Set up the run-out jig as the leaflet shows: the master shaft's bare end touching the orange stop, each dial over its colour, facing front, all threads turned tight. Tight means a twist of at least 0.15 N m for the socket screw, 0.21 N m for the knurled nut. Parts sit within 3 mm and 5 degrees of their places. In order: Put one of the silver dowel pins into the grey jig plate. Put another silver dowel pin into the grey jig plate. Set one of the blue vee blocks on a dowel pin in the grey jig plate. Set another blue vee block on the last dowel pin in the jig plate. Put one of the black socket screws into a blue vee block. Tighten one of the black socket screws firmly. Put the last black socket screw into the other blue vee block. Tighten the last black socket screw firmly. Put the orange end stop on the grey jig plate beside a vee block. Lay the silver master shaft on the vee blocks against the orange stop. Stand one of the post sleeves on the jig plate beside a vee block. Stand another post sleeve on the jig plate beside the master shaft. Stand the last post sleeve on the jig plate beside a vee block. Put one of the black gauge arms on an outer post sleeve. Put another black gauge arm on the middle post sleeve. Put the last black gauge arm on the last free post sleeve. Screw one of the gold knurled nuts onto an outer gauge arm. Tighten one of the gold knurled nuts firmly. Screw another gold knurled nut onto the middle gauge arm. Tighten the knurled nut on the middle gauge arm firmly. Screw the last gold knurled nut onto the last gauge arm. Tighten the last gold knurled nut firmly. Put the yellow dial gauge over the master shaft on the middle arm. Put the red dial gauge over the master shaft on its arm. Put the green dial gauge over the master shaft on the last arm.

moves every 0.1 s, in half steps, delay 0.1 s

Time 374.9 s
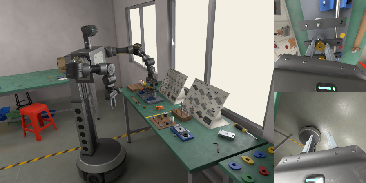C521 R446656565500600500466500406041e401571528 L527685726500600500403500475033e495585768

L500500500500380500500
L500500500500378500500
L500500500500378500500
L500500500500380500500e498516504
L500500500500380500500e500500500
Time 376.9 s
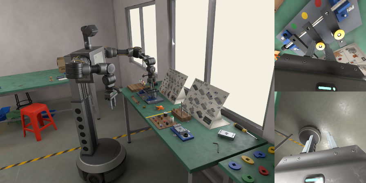C521 R446656565500600500466500406041e401572528 L527685725500600500527500596033e494593770

L500500502500426500500
L500500500500470500500
hold
hold
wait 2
L500500500500544500500
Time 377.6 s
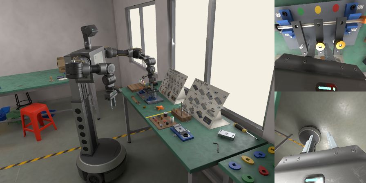C521 R446656565500600500466500406041e401572528 L527685726500600500494500600027e494594770

L500500500500586500500
L500500500500608500500e504474494
L500500500500612500500
L500500500500612500500
L500500500500612502500
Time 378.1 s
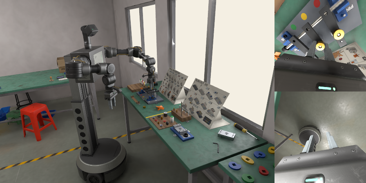C521 R446656565500600500466500406041e402571528 L527685726500600500565500576027e494589769

L500500500500612502500
L500500500500612500500e505474490
L500498500500612500500
L500498500500610500500
L500498500500612500500
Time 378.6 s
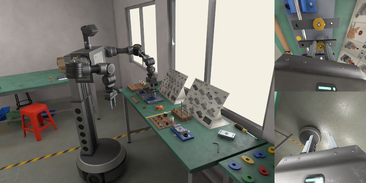C521 R446656565500600500466500406041e401571528 L527685726500600500599500490027e495584767

L500498500500612500500e503470486
L500498500500612500500e501480488
L500498500500612500500
L500498500500612500500e500500502
L500498500500612500500e500502502
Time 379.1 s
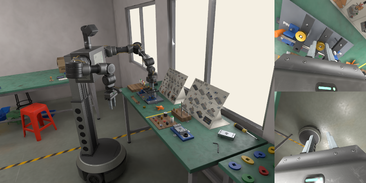C521 R446656565500600500466500406041e401571528 L527685726500600500547500412027e495580765

L500498500500612500500e500504502
L500498500500612500500
L500498500500612500500e500498500
L500498500500610500500e500502504
L500498500500610500500e500500502
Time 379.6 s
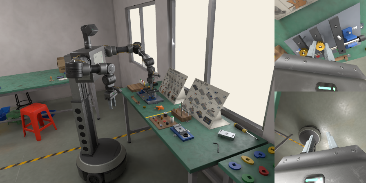C521 R446656565500600500466500406041e402571528 L527685726500600500453500412027e495580765

L500498500500610500500e500500500
L500498500500612500500
L500498500500614500500e500500502
L500498500500614500500e500500500
L500498500500612500500e500502502
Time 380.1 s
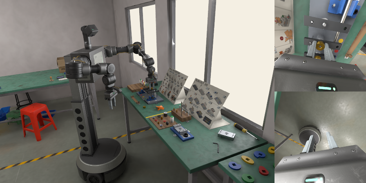C521 R446656565500600500466500406041e401571528 L527685725500600500401500488028e495580765

L500498500500614500500
L500498500500606500500
L500498500500572500500
hold
hold
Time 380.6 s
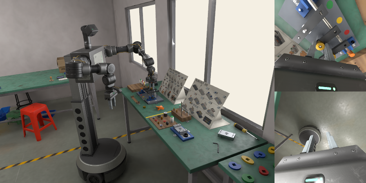C521 R446656565500600500466500406041e402571528 L527685726500600500421500561028e495578764

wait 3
L500498500500502500500
hold
hold
L500498498500502500510
L500498498500502500506
hold
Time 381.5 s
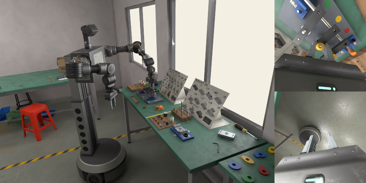C521 R446656565500600500466500406041e401571528 L527685725500600500422500562035e495578763

hold
L500488502
L500466502
L496454490500490500507
L491464472500472500500
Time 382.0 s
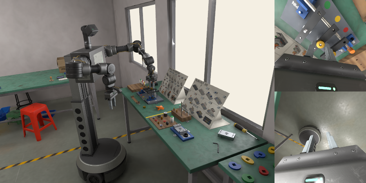C521 R446656565500600500466500406041e402571528 L527679725500600500421500561033e495574764

L484482455500454500500
L481494441500442500500
L479498435500434500500
L479500433500432500500
L477500431500430500500
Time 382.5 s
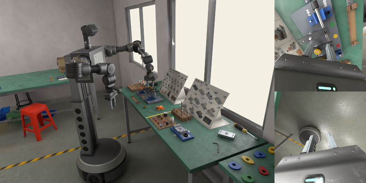C521 R446656565500600500466500406041e402571528 L522677711500600500401500516040e496576757

L477500431500430500500
L477500433500432500500
L477500431500432500500
L477500431500430500500
L477500431500430500500
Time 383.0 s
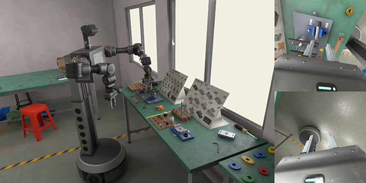C521 R446656565500600500466500406041e402571528 L516677693500600500410500456040e497582745

L477500433500430500500
L477500433500430500500e493502440
L477500433500432500500e495496436
L479498433500432500500e491494436
L477500431500430500500e487500435
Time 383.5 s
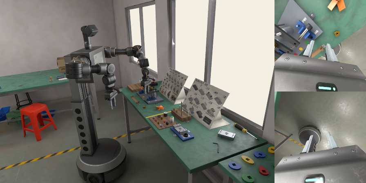C521 R446656565500600500466500406041e401571528 L511676676500600500451500413040e495583730

L477502433500430500500e487498435
L479504437500434500500e483502439
L481512441500440500500
L484534453500452498500
L488562469500468498500
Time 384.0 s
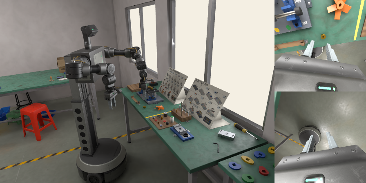C521 R446656565500600500466500406041e401572528 L505680661500600500502500400040e491586715

L493572484500482500500
L500558496
L500534500
L500514500
hold
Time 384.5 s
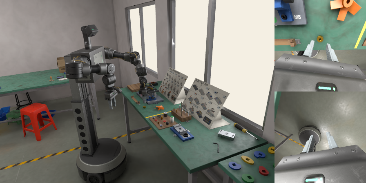C521 R446656565500600500466500406041e401572528 L505692659500600500511500401040e488596711

hold
hold
L500522502
L500544502
L498558500
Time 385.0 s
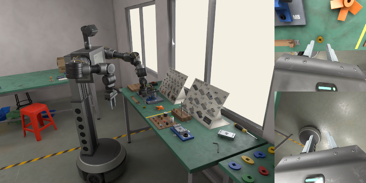C521 R446656565500600500466500406041e401572528 L505696659500600500510500401040e488599710

L500556500
L500546500
L500532500498500498460
L500518500
L500506502
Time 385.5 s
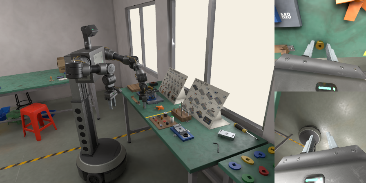C521 R446656565500600500466500406041e401572528 L505706659500600500510500401028e485606708

hold
L500496500
L500478500
L500452500
L500420502500498500500
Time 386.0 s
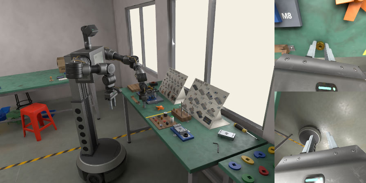C521 R446656565500600500466500406041e401572528 L505702659501600500510499401027e487603710

L500400506500494502500
L507390514502486502500e519422525
L513396523502474502500e517418527
L520426537500458500500e516434541
Re500496500 L524456547500446500500e516456547
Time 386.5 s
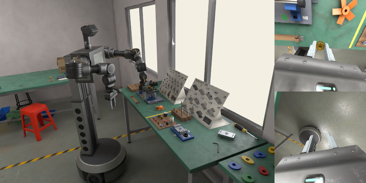C521 R446656565500600500466500406041e401571528 L507678663501600500528500404027e492585717

L529482557500438502500e516478549
L531494559500434502500e514492549
L531498561500432500500
L531500561502432500500e512502549
L531500561500432500500e508494550
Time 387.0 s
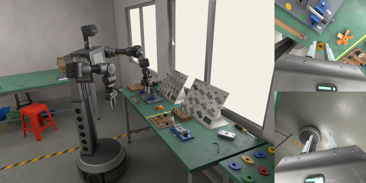C521 R446656565500600500466500406041e401571528 L515676678500600500576500435027e495583730

L531500559500432500500
L531498559500434500500
L531500561500432500500e504504548
L531500561500432500500e502494544
L531500559500432500500e502498542
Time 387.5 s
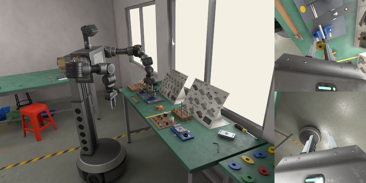C521 R446656565500600500466500406041e402571528 L523676693500600500599500488027e497583742

L531500559500432500500e500504542
L531498557500434500500
Re500502500 L527500555500440500500e500498532
L524500549500446500500e497494528
L522498539500456500500
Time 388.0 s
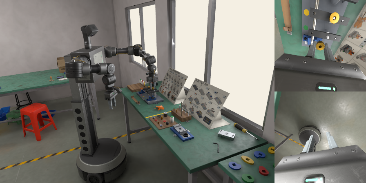C521 R446656565500600500466500406041e402571528 L530676706500600500591500542027e497583752

L515500529500464500500
L509510520500476500500
L504518510500488500500
L502516506
hold
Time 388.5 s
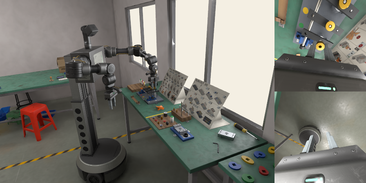C521 R446656565500600500466500406041e401571528 L533678711500600500581500559027e497585754

L500500500
hold
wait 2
L500506500
L500514502
L498518502
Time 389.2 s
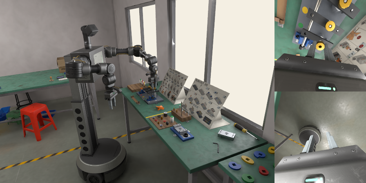C521 R446656565500600500466500406041e401571528 L533680711500600500581500558027e497586754

L500516500
L500514500
L500514500
L500510500
hold
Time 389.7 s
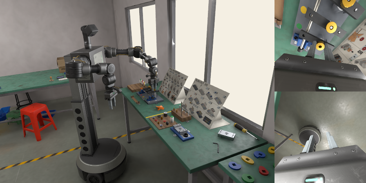C521 R446656565500600500466500406041e402571528 L533683711500600500581500558027e497589753

hold
hold
L500504500500546500500
L500504500500592498500
L500504500500616498500e501472486
Re500504500 L500504500500620500500
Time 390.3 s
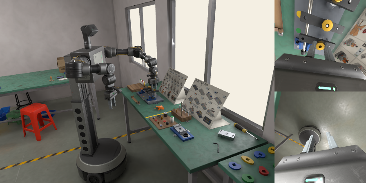C521 R446656565500600500466500406041e402570528 L533683711500600500597500523027e497586752

L500504500502620500500e501472482
L500504500500622500500e502484492
L500504500500622500500e502492498
L500504500500620500500e502500500
L500504500500620500500e500500496
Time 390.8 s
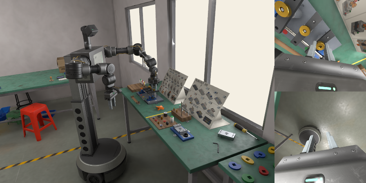C521 R446656565500600500466500406041e401572528 L533683711500600500569500428027e497582750

L500504500500620500500e502498498
L498504500500620500500e500498498
L498504500500620500500e502500502
L498504500500620500500e500508504
L498504500500620500500e502506504
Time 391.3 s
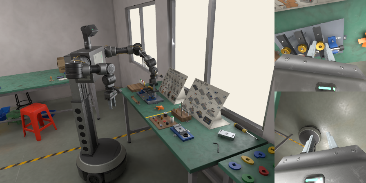C521 R446656565500600500466500406041e401572528 L533683711500600500473500404027e497581750

L498504502500620500500e502504504
L500504502500620500500e500502500
L500504502500620500500e502502502
L500502502500620500500e500500500
L500502502500620500500e500498500
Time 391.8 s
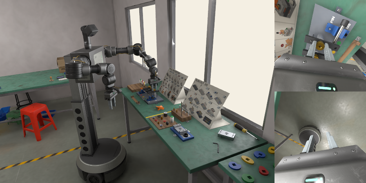C521 R446656565500600500466500406041e401572528 L533683711500600500403500475027e497581750

L500502502500618500500e500500500
L500502502500620500500
L500504502500614500510
L500502502500574500506
hold
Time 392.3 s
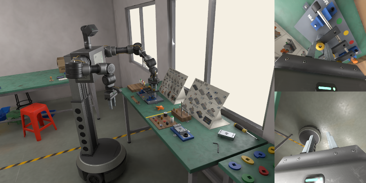C521 R446656565500600500466500406041e401572528 L533684711500600500427500568037e497579748

hold
L500500500
hold
hold
hold
hold
